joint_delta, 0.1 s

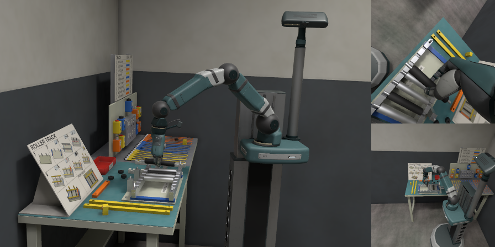R joints 68 40 82 53 -55, 251 -524 135, -56 7 -83, 80 -23 -56, 8, tips 15 31 124, 15 63 125, 7 45 63. Torso joints 645. Base. Camera 1882 -541 628, -98 7 -19, 7 100 4

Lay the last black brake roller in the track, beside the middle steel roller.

R486543455518468492t501515495i502486495m500500500 B500500500
